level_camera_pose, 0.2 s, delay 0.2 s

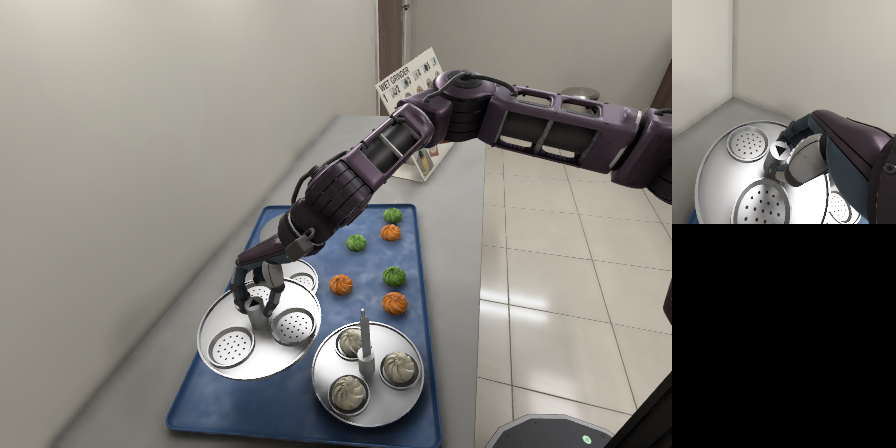R -147 385 326, -19 92 -34, -92 -4 39, 20, tips 13 23 104, 20 56 105, 5 55 105, -8 33 50, -17 34 45. Base. Camera 555, -6 61 79, 100 9 0
R463596331481592466408496539020t500500500i500500500m500500500r500500500l500500500 B500500500

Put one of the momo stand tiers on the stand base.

R481582330488592463403497524005t502511497i499493498m500495498r500501499l500500499
